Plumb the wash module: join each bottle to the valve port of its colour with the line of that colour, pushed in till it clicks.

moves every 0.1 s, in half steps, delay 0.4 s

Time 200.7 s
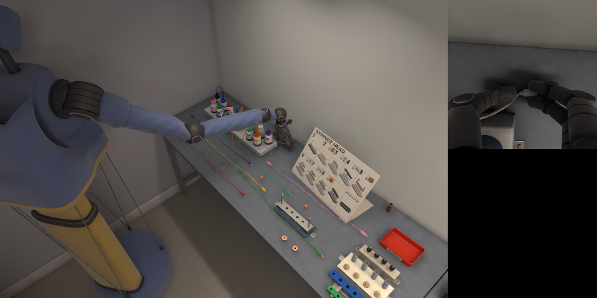C544 R558848605512599509561500420019t500478659i515520660m485520660e429764553

hold
R499478496500498500500i500505502
R501460494498492500500
R508450488496472499500i500501500m500501500
R511454483494450499500i500497499m500499499
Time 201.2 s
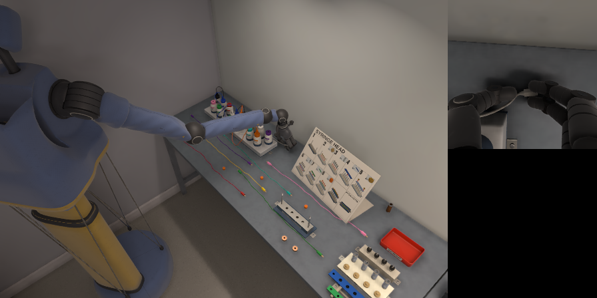C544 R558848604513599509561500420019t500478659i515520660m485520660e429764553

R513462483492440500500m500498499
R510476488490436500500i500497499
R506486490490434500500
R504490491492434502500
R501492494494436501500
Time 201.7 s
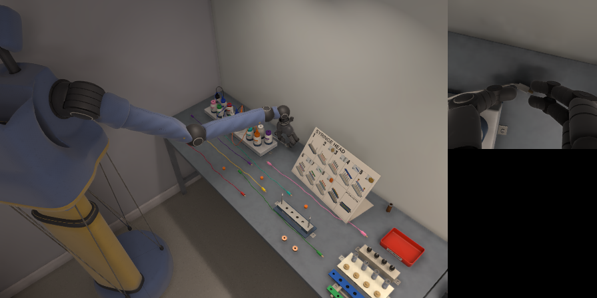C544 R561839601510599508583496444020t500479658i515522661m485521661e432763548

R499492496494436501500
R494496501494436501500
R491496504495436503500
R487498507497436503500
R486498509497436503500
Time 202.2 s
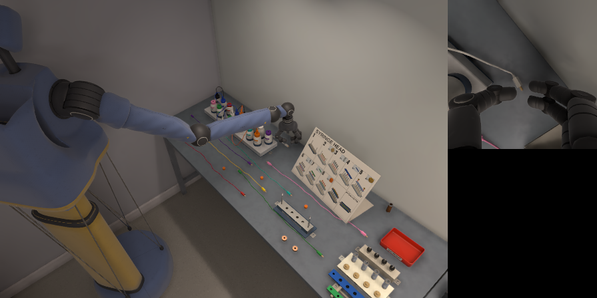C544 R562837600506600504600494503019t500479658i515520660m485520661e438759544

R480502512497440503500
R481500514497448505500
R482500512499462504500
R487496507500474502500
R488498503500486502500
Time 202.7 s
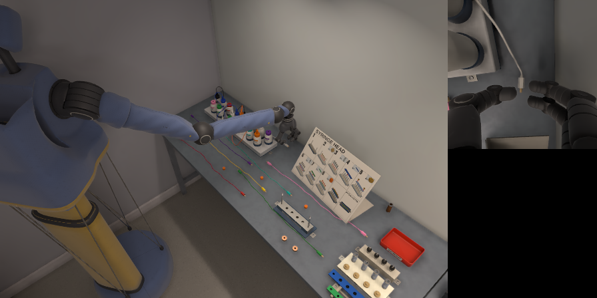C544 R560838602502600501583497556019t500479658i515520660m485520661e442755543

hold
hold
hold
hold
hold
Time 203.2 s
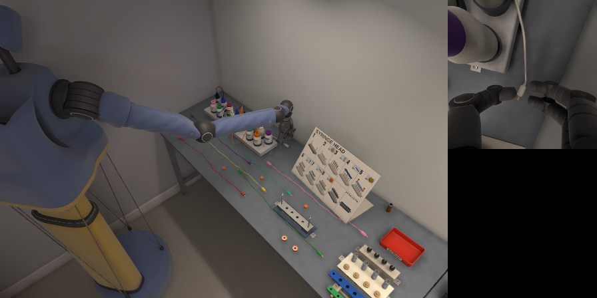C544 R557839604500600500565500576019t500479658i515520660m485520661e444753544

hold
R494494501
hold
R494494501
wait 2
R496498499492506493500
R496504501486514485500
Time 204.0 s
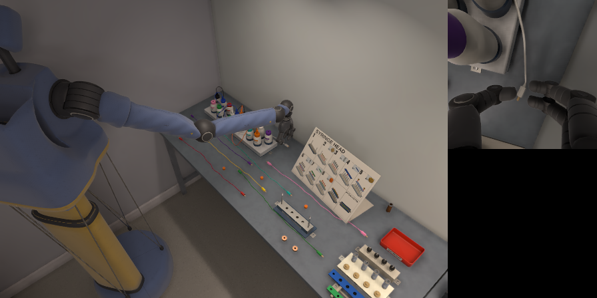C544 R557839604500600500565500576019t500479658i515520660m485520661e444753544

R497514503482516481500
R498520502481516479500
R500524500486514485500
R498528498492508491500
R498520498
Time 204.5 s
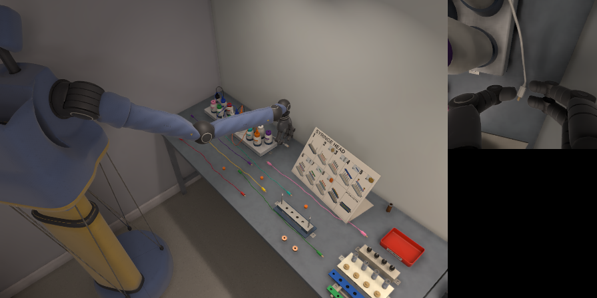C544 R557841605508599491571501570019t500479658i515520660m485520661e442756543

R496510499500500498500
hold
hold
hold
R496496499t500503500i500496500m500495499
